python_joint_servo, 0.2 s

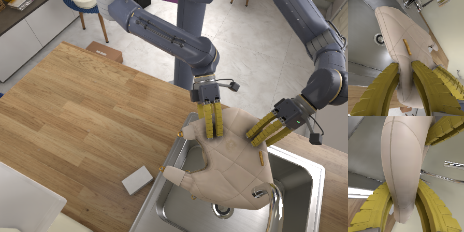R joints 86 -7 -95 71 -155 62 -40, 734 277 1064, 67 42 -61, 54 29 79, 27. L joints 50 53 -31 87 -123 85 27, 713 408 1064, 52 -46 -72, 36 -65 67, 27. Camera 1042 240 1656, -48 -14 -87, -33 94 3
right.servo_j([1.507, -0.125, -1.656, 1.240, -2.699, 1.086, -0.704])
right.gripper.move(0.027)
left.servo_j([0.880, 0.930, -0.542, 1.527, -2.143, 1.491, 0.473])
left.gripper.move(0.027)

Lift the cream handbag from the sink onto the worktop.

right.servo_j([1.514, -0.005, -1.665, 1.394, -2.718, 1.097, -0.684])
right.gripper.move(0.018)
left.servo_j([0.870, 0.903, -0.562, 1.640, -2.211, 1.483, 0.614])
left.gripper.move(0.019)
